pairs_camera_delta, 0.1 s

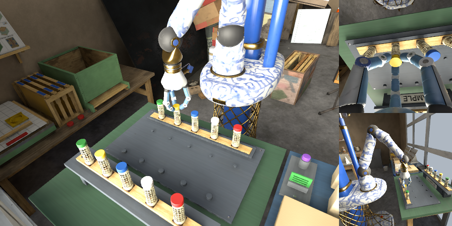R 26 -28 811, 9 79 61, 29 56 -78, 22, tips 0 -19 146, 16 10 146, -17 9 146. Base. Camera 566, -9 -79 -60

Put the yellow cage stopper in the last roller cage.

position x=+1 y=+4 z=+3 grip=-15 thumb thumb_x=+0 thumb_y=+9 thumb_z=-4 index index_x=-12 index_y=-7 index_z=-6 middle middle_x=+12 middle_y=-7 middle_z=-6 | base forward=+0 left=+0 turn_left=+0.0
